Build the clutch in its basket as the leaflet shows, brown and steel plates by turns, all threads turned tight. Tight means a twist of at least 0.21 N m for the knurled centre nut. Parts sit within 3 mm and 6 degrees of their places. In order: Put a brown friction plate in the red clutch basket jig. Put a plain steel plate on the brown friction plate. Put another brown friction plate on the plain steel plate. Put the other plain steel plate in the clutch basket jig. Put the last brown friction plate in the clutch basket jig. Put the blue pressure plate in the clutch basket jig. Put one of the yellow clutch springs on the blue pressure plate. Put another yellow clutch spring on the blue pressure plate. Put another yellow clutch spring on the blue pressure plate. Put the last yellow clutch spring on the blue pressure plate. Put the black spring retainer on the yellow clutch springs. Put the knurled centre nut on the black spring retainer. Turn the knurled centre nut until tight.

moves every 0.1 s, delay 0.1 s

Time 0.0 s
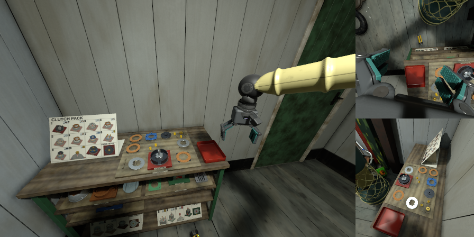C527 R568579355500600500402500519112e637490262 E511527

hold
B503500504
B511500516
B520501532
R498502504 B529501546
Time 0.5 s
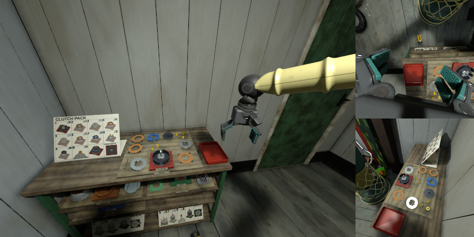C527 R568579355500600501402500519112e637490260 E511527

B537502556
R498500501 B543502565
B546503569
B547503571
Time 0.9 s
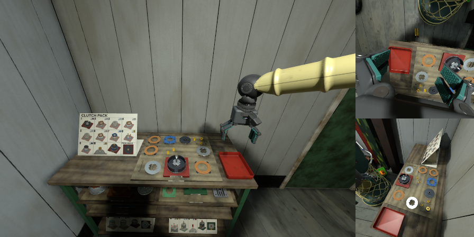C527 R567580355500600500402500519112e637490256 E511527

B545503567
B541502560
B534502549
B524501537
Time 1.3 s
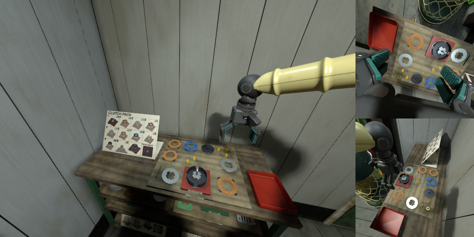C527 R567580355500600500402500519112e637490258 E511527

B514501521
R501498496
hold
R501499498
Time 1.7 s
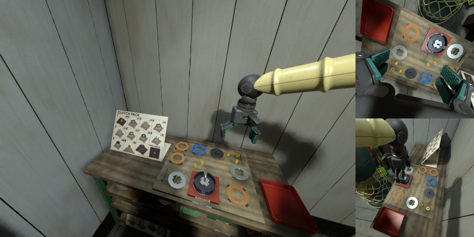C527 R568580355500600500402500519112e637490262 E511527

hold
hold
hold
hold
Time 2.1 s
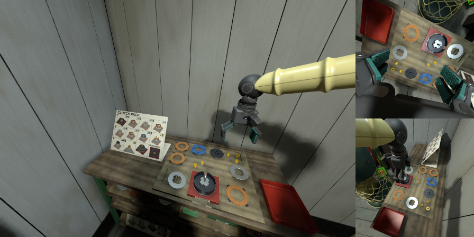C527 R568580355500600500402500519112e637490262 E511527

hold
E499501
E486516
E464540
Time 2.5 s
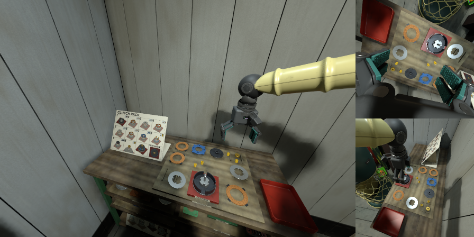C527 R567579355500600500402500519112e637490263 E511527

E443563
E438568
E453551
hold
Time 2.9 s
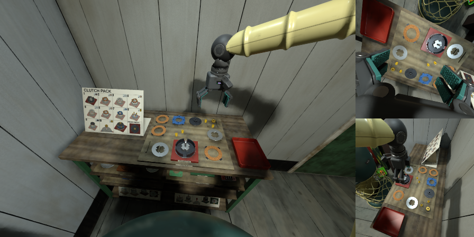C541 R537573368500600500400500497112e625484293 E498541

hold
hold
hold
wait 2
R503517495500501500493
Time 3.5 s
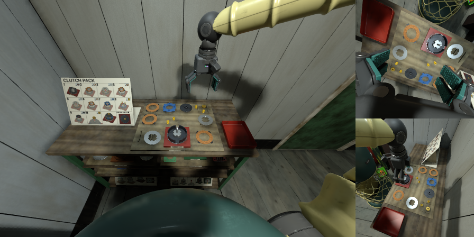C545 R529572371500600500400500491112e621482301 E495545

R506534490500502500500
R509545487500502500500e507510506
R510548486500502500500e508512508
R510550485500502500500e506511509
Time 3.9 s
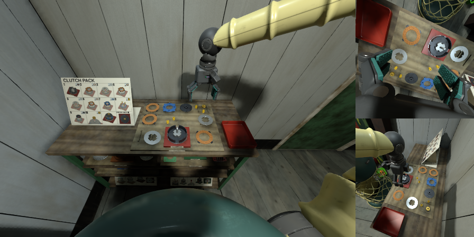C545 R531584368500600500400500493105e623484303 E495545

R509550485500503500500e503510510
R509549485e502511511
R510549486500502500500e500511513
R510550486500502500500e498511515
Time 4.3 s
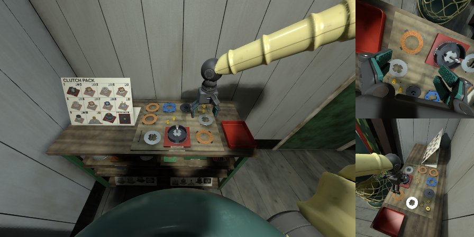C545 R535606362500600500400500497105e624489307 E495545

R509549486500502500500e496511516
R508546486500503500500e495510516
R508539487e494509515
R505523493501501500500e497505509
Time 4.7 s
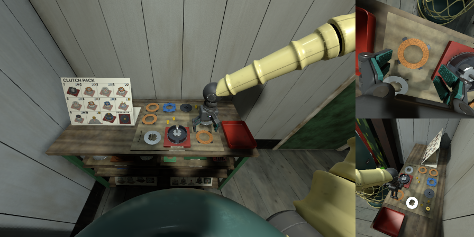C545 R539628356500600499400500500105e622494315 E495545

hold
hold
hold
hold
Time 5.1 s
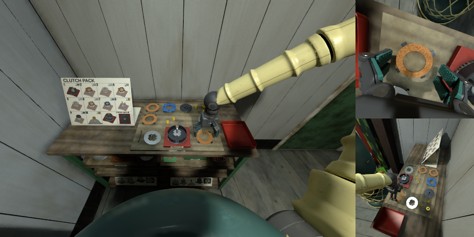C545 R541634354500600500400500501105e621496317 E495545

hold
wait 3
R500510501
R500521501
R500523501
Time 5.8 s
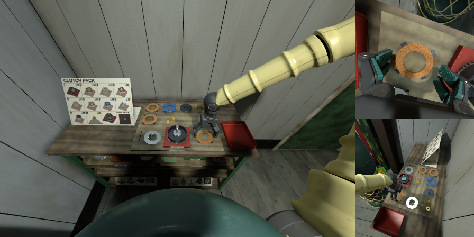C545 R541637354500600500400500501105e621496318 E495545

R500517500e496509511
R500508499e499506506
Re500502501
hold
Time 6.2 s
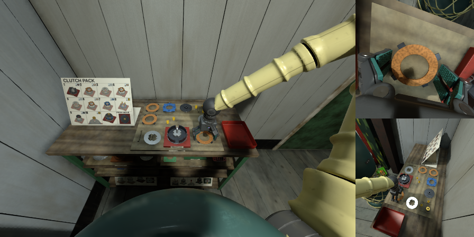C545 R541643354500600500400500501105e618499323 E495545

hold
R500501500499500500490
R499501500499500500490
R499501500500500500490
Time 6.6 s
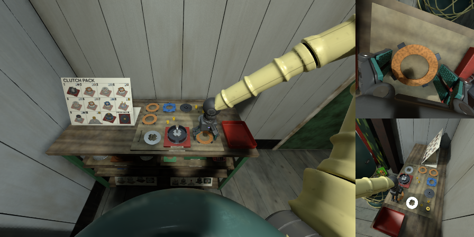C545 R541642354500600500400500501103e618499323 E495545

R500503500
R500503500500500500495
R500500500
R500494500
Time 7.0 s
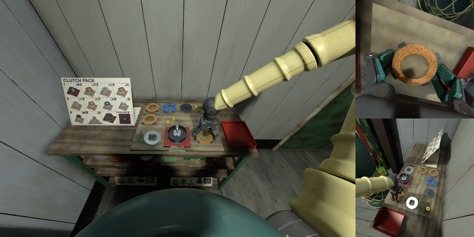C545 R541642354500600500400500501098e618499322 E495545

R498481500499496500500
R495469500500491500500e511492484
R488462500500486500500e508491485
R479461499500483500500e501490489
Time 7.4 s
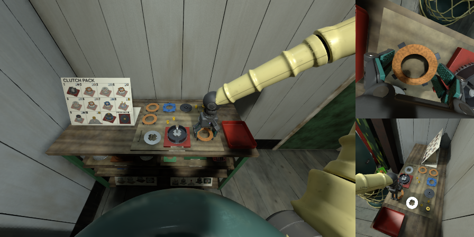C545 R539633355500600500400500492097e621496318 E495545

R469465500500482500500e491491498
R462472499500482500500e483493507
R458479499499481500500e476494513
R456483499499481500500e472497516
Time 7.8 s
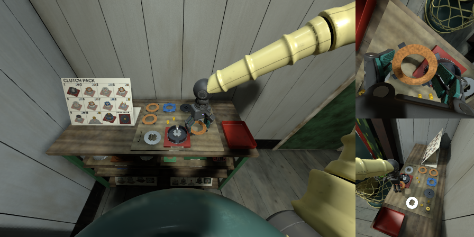C545 R526619354501600500406501465097e618492316 E495545

R454486499500482500500e471498517
R455490498500482501500e470500518
R460499499500481501500e472504520
R468508499500483501500e476508520
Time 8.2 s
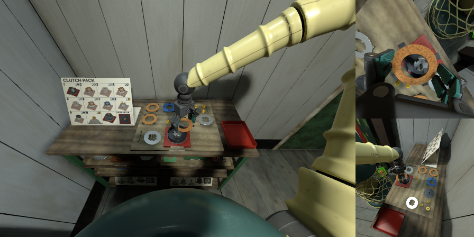C545 R506613354501600500420501441097e604490324 E495545

R482508500500490501500
hold
hold
R501500499
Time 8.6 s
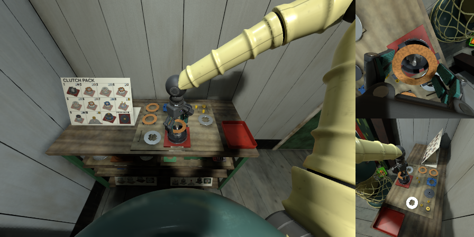C545 R500616353500600500428500431097e597493329 E495545

hold
hold
R500508500500499500500
R501517500
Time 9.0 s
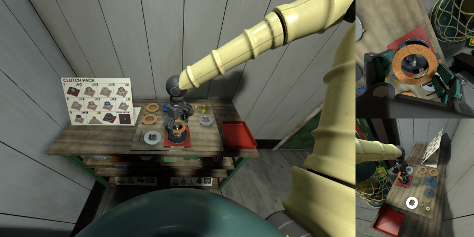C545 R500616353500600500428500431097e598493329 E495545

R500524501
R500524500e492510511
R500519499e495509510
R501513499
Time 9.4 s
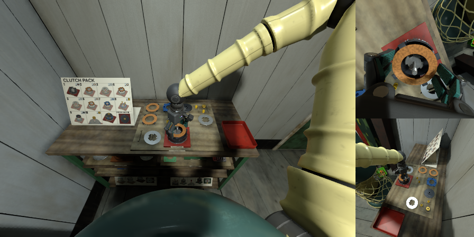C545 R500626353500600500428500430097e594496333 E495545

R500506500
hold
hold
R500500500500499500500
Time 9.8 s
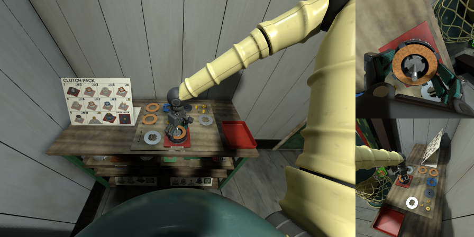C545 R500629353500600500428500430097e593497335 E495545

hold
hold
R500500500500500500514
hold
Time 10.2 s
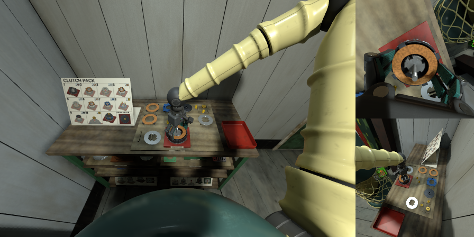C545 R500629354500600500429500430097e593498335 E495545

hold
hold
R500497500500501500500
R502483501500504500500
